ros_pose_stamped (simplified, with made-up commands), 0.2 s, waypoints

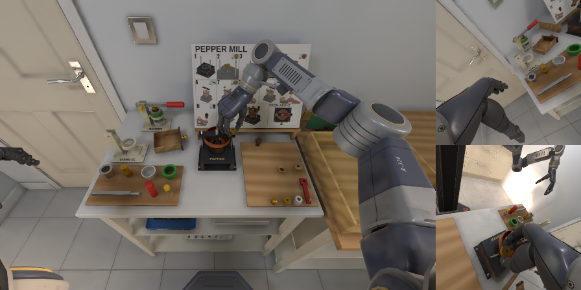R 549 -46 155, 0 -1 -100, -53 85 -1, 21, tips 14 28 125, 24 63 126, 7 63 125, -10 40 66, -21 39 59. L 328 479 197, 0 0 -100, -100 0 0, 96, tips 15 12 123, 21 -106 124, 4 -106 125, -13 -107 122, -28 -104 102. Base. Head 0 49. Camera 112 2 578, 66 0 -75, 0 -100 0
right_pose: {position: {x: 0.5491, y: -0.0460, z: 0.1553}, orientation: {x: 0.276, y: -0.961, z: 0.003, w: 0.002}}
right_gripper: {position: 0.0205}
right_thumb: {thumb_x: 0.0144, thumb_y: 0.0277, thumb_z: 0.1250}
right_index: {index_x: 0.0237, index_y: 0.0630, index_z: 0.1260}
right_middle: {middle_x: 0.0066, middle_y: 0.0635, middle_z: 0.1251}
right_ring: {ring_x: -0.0098, ring_y: 0.0402, ring_z: 0.0658}
right_little: {little_x: -0.0215, little_y: 0.0394, little_z: 0.0593}
left_pose: {position: {x: 0.3282, y: 0.4792, z: 0.1966}, orientation: {x: 0.707, y: -0.707, z: 0.000, w: 0.002}}
left_gripper: {position: 0.0960}
left_thumb: {thumb_x: 0.0150, thumb_y: 0.0121, thumb_z: 0.1231}
left_index: {index_x: 0.0211, index_y: -0.1057, index_z: 0.1242}
left_middle: {middle_x: 0.0040, middle_y: -0.1062, middle_z: 0.1253}
left_ring: {ring_x: -0.0125, ring_y: -0.1069, ring_z: 0.1215}
left_little: {little_x: -0.0281, little_y: -0.1044, little_z: 0.1022}
base: {forward: 0.0000, left: 0.0000, turn_left: 0.000}
head: {pan: 0.002, tilt: 0.850}

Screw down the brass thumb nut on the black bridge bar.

right_pose: {position: {x: 0.5483, y: -0.0460, z: 0.1558}, orientation: {x: 0.238, y: -0.971, z: 0.004, w: 0.003}}
right_gripper: {position: 0.0183}
right_thumb: {thumb_x: 0.0146, thumb_y: 0.0277, thumb_z: 0.1246}
right_index: {index_x: 0.0236, index_y: 0.0624, index_z: 0.1248}
right_middle: {middle_x: 0.0066, middle_y: 0.0585, middle_z: 0.1250}
right_ring: {ring_x: -0.0098, ring_y: 0.0407, ring_z: 0.0658}
right_little: {little_x: -0.0209, little_y: 0.0395, little_z: 0.0588}
left_pose: {position: {x: 0.3281, y: 0.4793, z: 0.1966}, orientation: {x: 0.707, y: -0.707, z: 0.000, w: 0.001}}
head: {pan: 0.005, tilt: 0.849}
